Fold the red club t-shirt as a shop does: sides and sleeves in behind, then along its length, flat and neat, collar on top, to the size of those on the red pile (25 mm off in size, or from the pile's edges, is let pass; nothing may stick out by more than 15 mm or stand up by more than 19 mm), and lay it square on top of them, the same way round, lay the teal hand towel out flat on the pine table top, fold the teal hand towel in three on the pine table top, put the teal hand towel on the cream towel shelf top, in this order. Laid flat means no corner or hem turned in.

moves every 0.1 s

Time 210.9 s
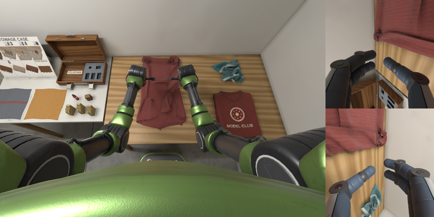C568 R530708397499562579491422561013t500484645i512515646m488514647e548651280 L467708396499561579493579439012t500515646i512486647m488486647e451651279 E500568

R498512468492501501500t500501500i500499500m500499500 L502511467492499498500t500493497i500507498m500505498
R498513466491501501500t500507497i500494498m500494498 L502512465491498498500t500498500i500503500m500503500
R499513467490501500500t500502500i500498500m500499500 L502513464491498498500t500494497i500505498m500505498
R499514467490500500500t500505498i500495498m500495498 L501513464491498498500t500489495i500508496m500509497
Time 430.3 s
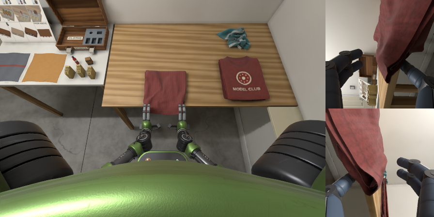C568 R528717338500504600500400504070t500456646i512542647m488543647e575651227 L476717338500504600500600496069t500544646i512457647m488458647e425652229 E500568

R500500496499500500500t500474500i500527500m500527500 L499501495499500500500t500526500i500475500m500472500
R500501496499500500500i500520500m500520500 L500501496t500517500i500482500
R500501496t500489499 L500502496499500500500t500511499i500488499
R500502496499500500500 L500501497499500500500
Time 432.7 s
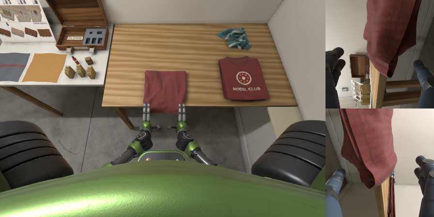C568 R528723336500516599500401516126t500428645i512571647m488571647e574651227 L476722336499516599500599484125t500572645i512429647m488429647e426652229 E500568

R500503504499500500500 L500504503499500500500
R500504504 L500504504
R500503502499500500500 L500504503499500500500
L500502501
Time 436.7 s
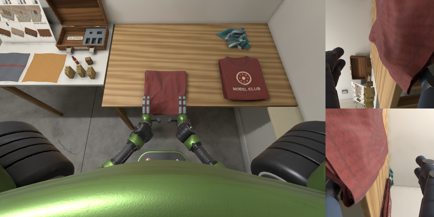C568 R528713343500519598500402519126t500428645i512571647m488571647e572651226 L476713343500519598500598481125t500572645i512429647m488429647e428652228 E500568

R500491497 L500490497
R500491497 L500492497
R500492497 L500492497
R500492497 L500493497
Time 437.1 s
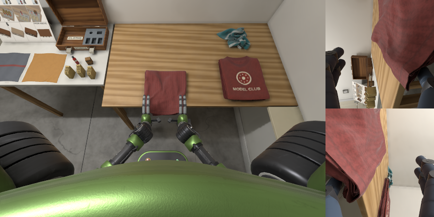C568 R528710342500519598500402519126t500428645i512571647m488571647e573651225 L476710342500519598500598481125t500572645i512429647m488429647e427652227 E500568

R500493497 L500492497
R500492498 L500492498
R500493498 L500493499
L500495499
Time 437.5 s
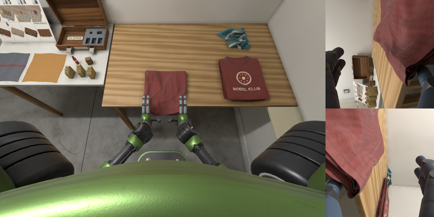C568 R528707342500519598500402519126t500428645i512571647m488571647e574650224 L476708342500519598500598481125t500572645i512429647m488429647e426651226 E500568

hold
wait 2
R500501500t500505500i500497499m500497499 L500502499t500495500i500504500m500504500
R500503499t500512500i500489499m500489499 L500504499t500488500i500512500m500512500
R500505499501500500500t500512500i500489500m500489500 L500505499t500488500i500512500
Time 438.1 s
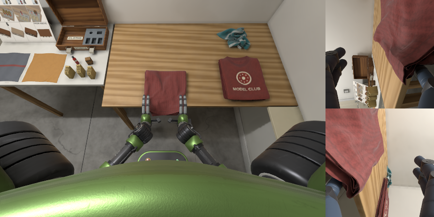C568 R528708342500519598500402519116t500433646i512566647m488566647e574650224 L476708342500519598500598481115t500566646i512435647m488435647e426651226 E500568

R499506498t500512500i500489500m500488500 L500505499501500500500t500488500i500511500m500511500
R500505498t500512500i500488500m500488500 L500505499t500488500i500511500m500511500
R500504498t500512500i500489500m500488500 L500504499t500488500i500512500m500511500
R500503499t500512500i500489500m500488500 L500504499t500488500i500512500m500511500
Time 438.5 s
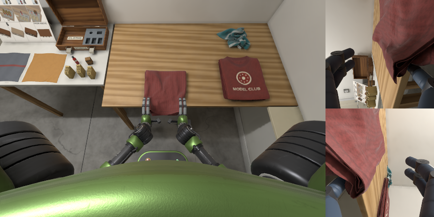C568 R528710341500518598500402518086t500449646i512552647m488551647e574650224 L476710341500518598500598482085t500551646i512449647m488449647e426651226 E500568

R500504499501500500500t500512500i500488500m500488500 L500503499t500488500i500512500m500511500
R500504499t500512500i500488500m500488500 L500503499501500500500t500488500i500512500m500511500
R500504498t500512500i500488500m500488500 L500503499t500488500i500512500m500511500
R500503498t500512500i500488500m500488500 L500504499t500488500i500512500m500512500
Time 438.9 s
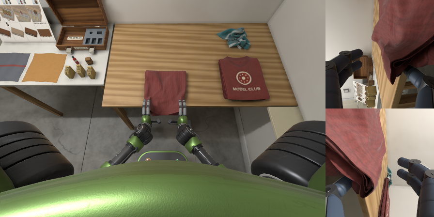C568 R528711341500517598500402517058t500463646i512538647m488537647e574651224 L476711341499518598500598482057t500537646i512463647m488462647e426652227 E500568

R500503499t500511500i500488500m500488500 L500504498t500490500i500511500m500512500
R500503499t500506500i500495500m500495500 L500504498t500495500i500505500m500506500
R500504499501500500500t500504500i500495500m500495500 L500503499501500500500t500496500i500505500m500506500
R500504499t500504499i500497499m500497499 L500503499t500493499i500505499m500505499
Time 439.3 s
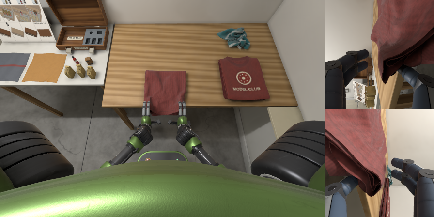C568 R528712341500517599500401517038t500472646i512529647m488528647e574651225 L476713341500517599500599483038t500528646i512473647m488472647e426652227 E500568

R500504499t500509497i500493498m500493498 L500503499t500499500i500502500m500503500
R500503499t500501500i500498500m500499500 L500504499m500501500
R500503498t500498501 L500504499t500502500
R500504498501500500500 L500503499501500500500
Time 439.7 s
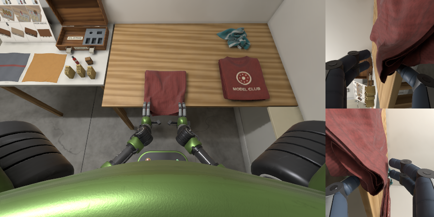C568 R528714340500517599500401517032t500476645i512525646m488524646e574651225 L476714341500517599500599483034t500526646i512475647m488475647e426652227 E500568

R500504498 L500503499
R500504499t500499500 L500503499
R500503499 L500504499
R500503499 L500504499
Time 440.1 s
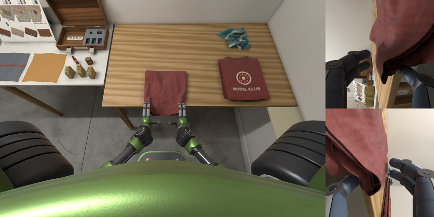C568 R528715340500516599500401516034t500474646i512525647m488525647e574651225 L476715341500516599500599484034t500526645i512475647m488475647e427652228 E500568

R500504499501500500500 L500504499
R500504499 L500503499501500500500
R500504499 L500503499
R500503499 L500503499
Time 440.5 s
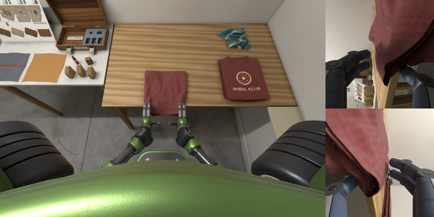C568 R528716340500515599500401515034t500474646i512525647m488525647e574651226 L476716340500515599500599485034t500526645i512475647m488475647e427652228 E500568

R500503499 L500504499
R500503499501500500500 L500504499
R500504499 L500503499501500500500
L500502499
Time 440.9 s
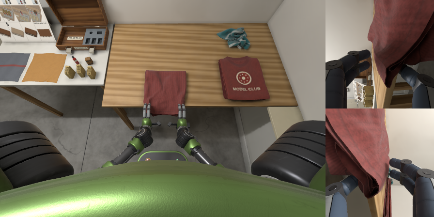C568 R528718340500514599500401514034t500474646i512525647m488525647e574651226 L476718340499515599500599485034t500526645i512475647m488475647e427652229 E500568

hold
hold
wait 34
R500501499t500502500i500498500m500498500 L500502500t500499500i500502500m500502500
R500504499t500505500i500495500m500495500 L500504499t500495500i500505500m500506500
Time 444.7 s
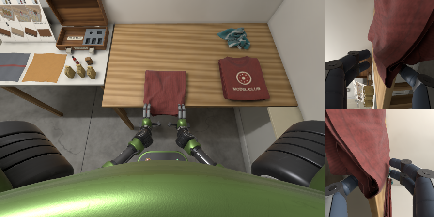C568 R528718339500514599500401514034t500474646i512525647m488525647e573651227 L476718340500514599500599486034t500526645i512475647m488475647e427652229 E500568

R499505499t500505500i500495500 L500505499i500505500
R499505499t500505500i500495500m500495500 L500505499t500495500i500505500m500506500
R500505499t500505500i500495500m500495500 L500504500t500495500i500505500m500506500
R500505498t500505500i500495500m500495500 L500504499t500495500i500505500m500506500
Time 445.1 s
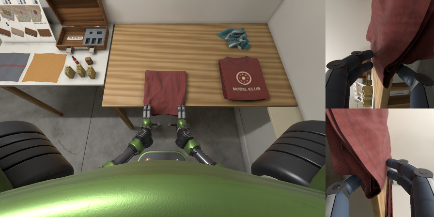C568 R528720339500514599500401514022t500480646i512519647m488519647e573652227 L476720340500514599500599486021t500520645i512481647m488482647e428653230 E500568

R500504499t500505500i500495500m500495500 L500504499t500495500i500505500m500506500
R500503499t500505500i500495500m500495500 L500503499t500495500i500505500m500506500
R500502499t500506500i500495500m500495500 L500502500t500495500i500506500m500506500
Rt500506500i500495500m500495500 Lt500495500i500506500m500506500
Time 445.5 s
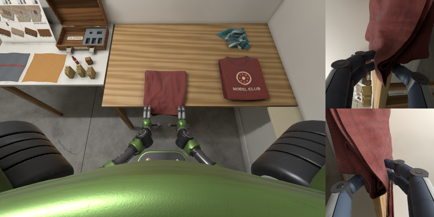C568 R528721339500514599500401514011t500486646i512514647m488514647e573652228 L476721340500514599500599486010t500514646i512487647m488489647e428653230 E500568

Rt500506500i500494500m500494500 Lt500495500i500506500m500506500
Rt500506500i500494500m500494500 Lt500495500i500506500m500507500
Rt500507499i500493499m500493499 Lt500494500i500507499m500508499
Rt500503499i500492499m500492499 Lt500498499i500508499m500508498
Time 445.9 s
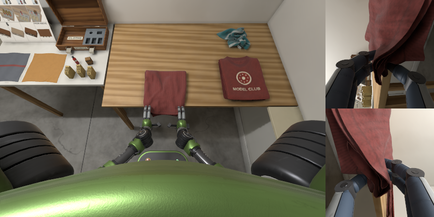C568 R528722339500514599500401514006t500488647i512511648m488512648e573652228 L476721340500514599500599486004t500512647i512490648m488492649e428653230 E500568

Ri500491498m500496498 L500499500i500509499m500505498
Rt500512495i500491496m500491496 Lt500495498i500507498m500506498
Rt500524489i500484492m500483492 Lt500483493i500511494m500513494
Rt500533481i500477487m500476487 Lt500473486i500518489m500521489
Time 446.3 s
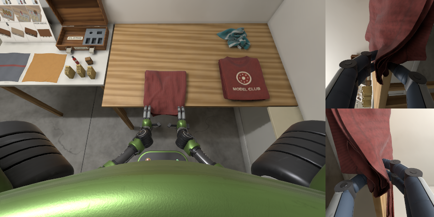C568 R528722339500514599500401514004t500489647i512509648m488510648e573652228 L476721340500514599500599486003t500513647i512493648m488494649e428653230 E500568

Rt500534479i500474486m500474486 Lt500467480i500525485m500527484
hold
Li500525486
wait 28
R500497500 L500497500
R500494501 L500494501
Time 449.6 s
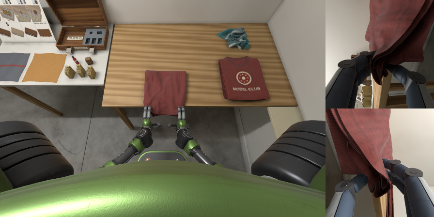C568 R528721339500514599500401514003t500490647i512509648m488510648e573652228 L476721340500514599500599486001t500511646i512493647m488494648e428653230 E500568

R500489502 L500490502
R500485503 L500486503499500500500
R500481504499500500500 L500482504
R500479505 L500478505
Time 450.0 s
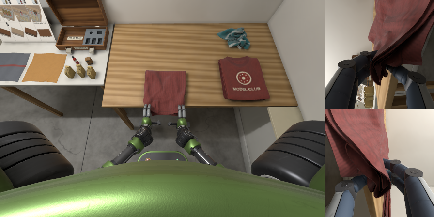C568 R528716340500515599500401515003t500490647i512509648m488510648e573651226 L476716341500515599500599485000t500511646i512493647m488494648e427652229 E500568

R500477507499500500500 L500477506499500500500
R500476508499500500500 L500475507
R500474510 L499474509498500500500
R501472511498500500500 L499472511
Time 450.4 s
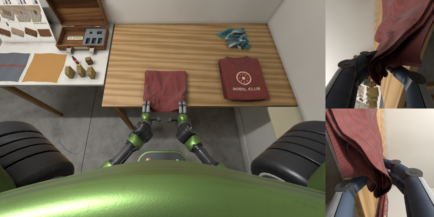C568 R528707343500516599500401516003t500490647i512509648m488510648e573651224 L476707344500517599500599483000t500511646i512493647m488494648e427652227 E500568

R500471512 L500471512498500500500
R500470513498500500500 L500470513
R500469514498501500500 L500469514498500500500
R500468514 L500468514
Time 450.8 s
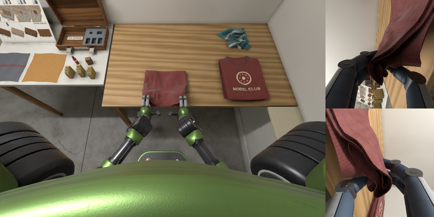C568 R528697348500519598500402519003t500490647i512509648m488510648e571651224 L476697349500519598500598481000t500511646i512493647m488494648e429652226 E500568

R500468514498500500500 L500468513498500500500
R500468514 L500468513
R501468514498500500500 L500468513499500500500
R500468513 L500468512499500500500
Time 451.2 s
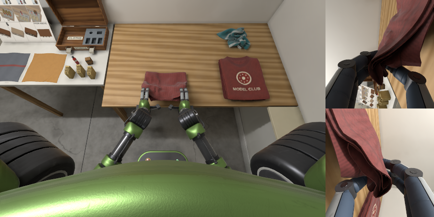C568 R528686353500521598500402521003t500490647i512509648m488510648e568652226 L476686354500521598500598479000t500511646i512493647m488494648e432653228 E500568

R500468513 L500467512498500500500
R500467513499500500500 L500467512
R500469512 L500468511499499500500
R500471510498500500500 L500472510499499500500
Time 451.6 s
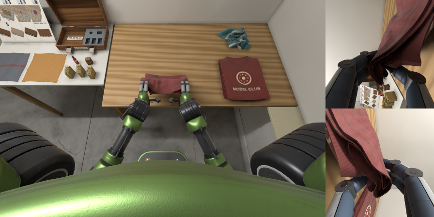C568 R528675358500523597500403523003t500490647i512509648m488510648e565653229 L476675358500523597500597477000t500511646i512493647m488494648e435654231 E500568

R500476508 L500477508
R500482505 L500482505499500500500
R500489503 L500489502
hold
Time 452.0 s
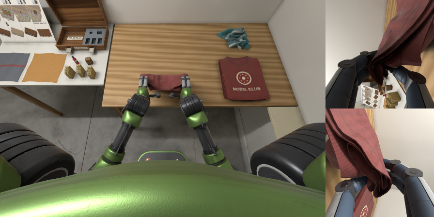C568 R528669360500524597500403524003t500490647i512509648m488510648e563654233 L476669360500524597500597476000t500511646i512493647m488494648e437655234 E500568

hold
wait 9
L500499498
R500495499e500496500 L500495498e500496499
R500489499e500489500 L500489498e500489499
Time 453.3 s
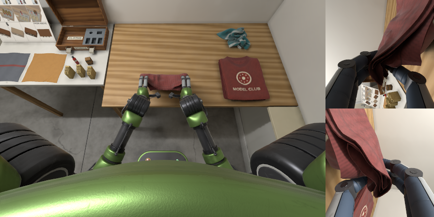C568 R528669360500524597500403524003t500490647i512509648m488510648e563654233 L476669360500524597500597476000t500511646i512493647m488494648e437655235 E500568

R500480499e500481500 L500481499e500481500
R500474499e500476500 L500474499e500476500
R500467499e499474501 L500468499e501474501
R500467499e499474501 L500467499e501474501
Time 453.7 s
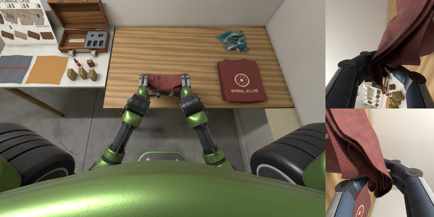C568 R528668360500524597500403524003t500490647i512509648m488510648e563654233 L476668360500524597500597476000t500511646i512493647m488494648e437655235 E500568

R500470499e500474501 L500470499e500474501
R500474499e500474500 L499473499e500474500
R500475499e500474500 L499474499e500474500
R500475499e500474500 L500475499e500474500
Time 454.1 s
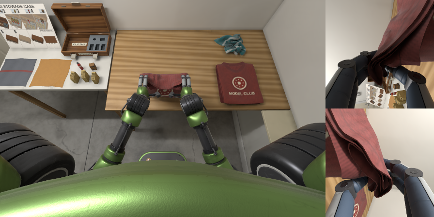C568 R528667360500524597500403524003t500490647i512509648m488510648e563654233 L476667360500524597500597476000t500511646i512493647m488494648e437655235 E500568

R500474498e500474500 L500474499e500474500
R500473498e500474500 L500474499e500474500
R500473498e500474500 L500473499e500474500
R500474499e500474500 L500474498e500474500
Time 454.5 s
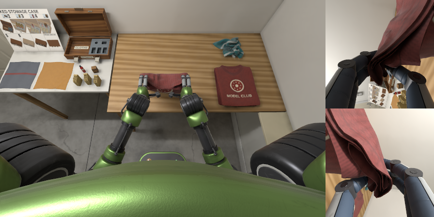C568 R528667360500524597500403524003t500489647i512509648m488510648e563654233 L476667360500524597500597476000t500511646i512493647m488494648e437655235 E500568

R500476499e500474500 L500476498e500474499
R500481499e500475499 L500481498e499475498
Re500483499 L500488499e499483499
L500495499
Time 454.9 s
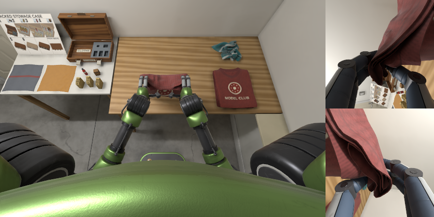C568 R528669360500524597500403524003t500489647i512509648m488510648e563654233 L476669360500524597500597476000t500511646i512493647m488494648e437655234 E500568

hold
R500498499
hold
hold
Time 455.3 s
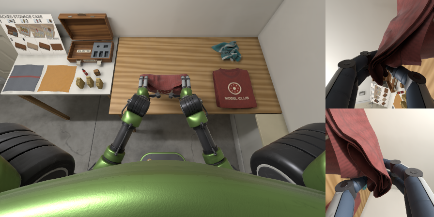C568 R528669360500524597500403524003t500489647i512509648m488510648e563654233 L476669360500524597500597476000t500511646i512493647m488494648e437655234 E500568

hold
hold
hold
hold
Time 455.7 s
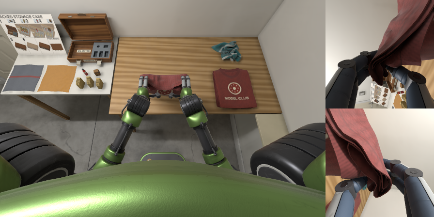C568 R528669360500524597500403524003t500489647i512509648m488510648e563654233 L476669360500524597500597476000t500511646i512493647m488494648e437655234 E500568

hold
hold
hold
hold
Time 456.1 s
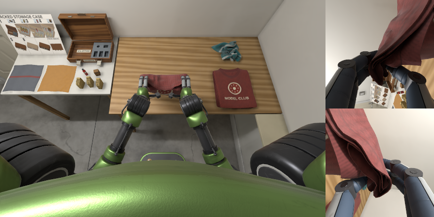C568 R528669360500524597500403524003t500489647i512509648m488510648e563654233 L476669360500524597500597476000t500511646i512493647m488494648e437655234 E500568

hold
hold
hold
hold
hold
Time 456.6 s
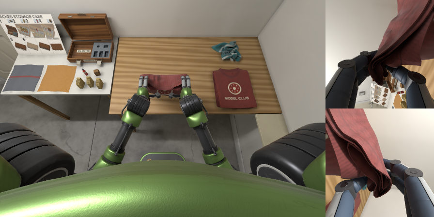C568 R528669360500524597500403524003t500489647i512509648m488510648e563654233 L476669360500524597500597476000t500511646i512493647m488494648e437655234 E500568

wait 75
Rt500533480
hold
hold
hold
hold
hold
hold
hold
hold
hold
hold
hold
hold
hold
hold
hold
hold
hold
hold
hold
hold
hold
hold
hold
hold
hold
hold
hold
hold
hold
hold
hold
hold
hold
hold
hold
hold
hold
hold
hold
hold
hold
hold
hold
hold
hold
hold
hold
hold
hold
hold
hold
hold
hold
hold
hold
hold
hold
hold
hold
hold
hold
hold
hold
hold
hold
hold
hold
hold
hold
hold
hold
hold
hold
hold
E498500
E484498
E458494
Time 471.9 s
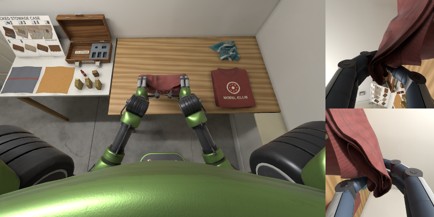C568 R524669361497524597499403524003t500489647i512509648m488510648e563654235 L472669359497524597501597476000t500511646i512493647m488494648e437655232 E498568

E426489
E394484
E367480
E349477
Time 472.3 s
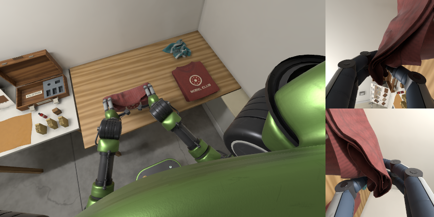C564 R469670358456524586489403521003t500489647i512509648m488510648e559655261 L423670334456524586511597479000t500511646i512493647m488494648e445656205 E473564

E341476
E343476
E355478
E376481
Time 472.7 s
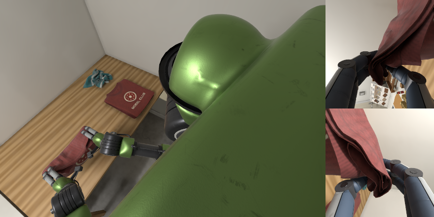C558 R402671313412524542478403510003t500489647i512509648m488510648e532657290 L380671266412524542522597490000t500511646i512493647m488494648e476657177 E436558

E405486
E441491
hold
hold
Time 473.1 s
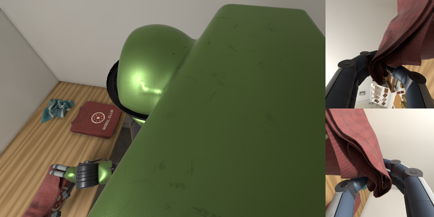C556 R385672285405524518476403504003t500489647i512509648m488510648e517657296 L376672234405524518524597496000t500511646i512493647m488494648e492658172 E420556

hold
hold
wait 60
E505501
E523504
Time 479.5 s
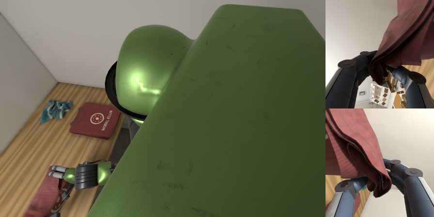C556 R386672285405524518476403504003t500489647i512509648m488510648e517657296 L376672234405524518524597496000t500511646i512493647m488494648e492658172 E421556

E551508
E584513
E615517
E639521
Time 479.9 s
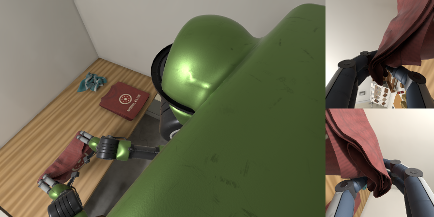C559 R410671322417524550479403512003t500489647i512509648m488510648e537656287 L383671278417524550521597488000t500511646i512493647m488494648e470657180 E441559

E654523
E660524
E655523
R501499499 E640521
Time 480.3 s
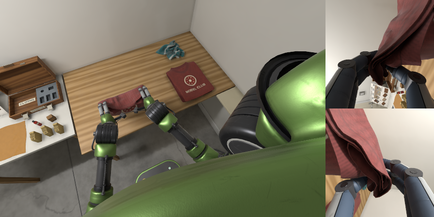C565 R482670361465524591491403522003t500489647i512509648m488510648e561655255 L434670342465524590509597478000t500511646i512493647m488494648e442655211 E479565

E616517
E584513
E549507
hold
